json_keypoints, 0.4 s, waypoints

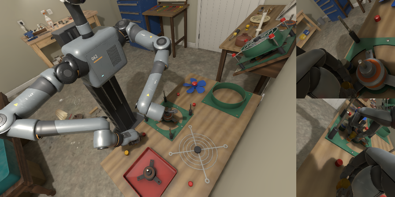R 401 -234 50, 1 -1 -100, 31 95 -1, 16, tips 18 32 123, 25 65 124, 6 64 124, -14 43 56. L 436 -27 45, -1 -1 -100, 74 -68 0, 14, tips 21 -32 122, 25 -61 124, 6 -62 124, -14 -43 57. Base. Camera 773 -376 731, -51 47 -72, 80 57 -20
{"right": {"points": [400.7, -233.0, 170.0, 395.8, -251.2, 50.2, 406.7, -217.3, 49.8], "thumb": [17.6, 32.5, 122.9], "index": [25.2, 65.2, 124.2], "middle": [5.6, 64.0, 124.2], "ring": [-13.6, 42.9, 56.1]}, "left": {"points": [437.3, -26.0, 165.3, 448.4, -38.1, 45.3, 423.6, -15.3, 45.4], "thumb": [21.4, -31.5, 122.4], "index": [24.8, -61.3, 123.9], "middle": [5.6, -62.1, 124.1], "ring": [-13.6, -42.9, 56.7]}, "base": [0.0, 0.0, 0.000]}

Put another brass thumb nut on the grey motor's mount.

{"right": {"points": [400.5, -233.0, 170.3, 398.0, -244.2, 50.4, 404.3, -224.4, 50.2], "thumb": [20.6, 59.5, 111.9], "index": [24.2, 50.5, 119.3], "middle": [5.6, 49.5, 117.5], "ring": [-13.4, 42.4, 56.4]}, "left": {"points": [437.1, -25.9, 167.5, 450.0, -39.7, 47.4, 421.7, -13.5, 47.6], "thumb": [22.1, -28.8, 122.7], "index": [24.9, -64.4, 124.2], "middle": [5.6, -65.1, 124.4], "ring": [-13.4, -42.6, 56.6]}}
